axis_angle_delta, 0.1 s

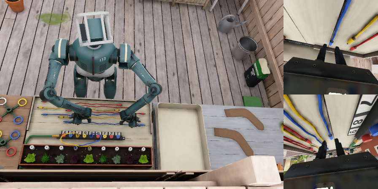R 395 -165 48, 0 -65 -76, 100 0 0, 27. L 407 366 47, 0 64 -77, -100 0 0, 27. Base. Camera 1037 92 1775, -45 15 -88, 3 99 16

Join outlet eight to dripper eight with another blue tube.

right position: 0.1 -1.2 -1.5; rotation: 0.15 -0.16 -0.98 0.5
left position: -0.1 1.2 -1.5; rotation: -0.13 -0.20 -0.97 1.1
